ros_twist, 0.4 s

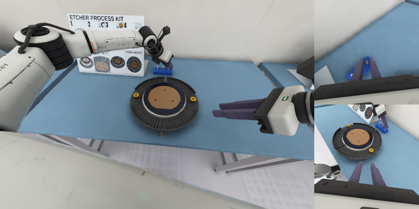R 397 -139 114, 37 53 -77, 82 -57 0, 33. L 716 99 51, 58 -29 -77, -44 -90 0, 22. Camera 142 19 413, 59 16 -79, 26 -97 0

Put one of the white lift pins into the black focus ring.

right_twist: {linear: {x: 0.000, y: 0.000, z: 0.000}, angular: {x: 0.00, y: 0.00, z: 0.00}}
right_gripper: {position: 0.033}
left_twist: {linear: {x: 0.001, y: -0.001, z: -0.002}, angular: {x: 0.00, y: 0.00, z: 0.00}}
left_gripper: {position: 0.000}
